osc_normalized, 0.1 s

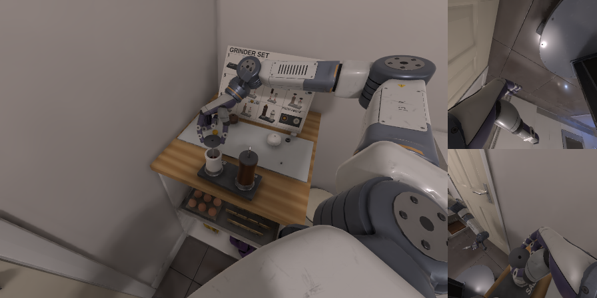R 455 -259 1029, -45 40 -80, 67 74 0, 30, tips 15 15 124, 15 74 125, 6 45 63, -10 42 56, -22 42 51. L 118 216 583, -98 2 -21, -19 -46 87, 96, tips 15 12 123, 21 -106 124, 4 -106 125, -13 -107 122, -28 -104 102. Base. Head -37 47. Camera 114 -48 1413, 55 -41 -73, -60 -80 0

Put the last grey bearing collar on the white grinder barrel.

[0.000, 0.000, -0.005, 0.000, 0.000, 0.000, 0.69, 0.000, 0.000, 0.000, 0.000, 0.000, 0.000, 0.000, 0.000, 0.000, 0.000, 0.000, 0.000, 0.000, 0.000, 0.000, 0.000, 0.000, 0.000, 0.000, 0.000, 0.000, -1.00, 0.000, 0.000, 0.000, 0.000, 0.000, 0.000, 0.000, 0.000, 0.000, 0.000, 0.000, 0.000, 0.000, 0.000, 0.000, 0.000, 0.000, 0.000, 0.000, 0.000]
